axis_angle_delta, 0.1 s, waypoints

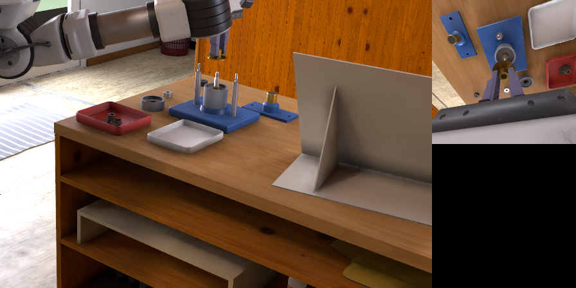R 752 151 172, 0 1 -100, -90 -43 0, 18. Base. Camera -37 -1320 608, 44 81 -38, 89 -45 7

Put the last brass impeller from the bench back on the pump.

position: -0.2 -0.7 -0.8; rotation: 0.44 0.50 0.75 0.7; gripper: 0.0
base: 0.0 0.0 0.0
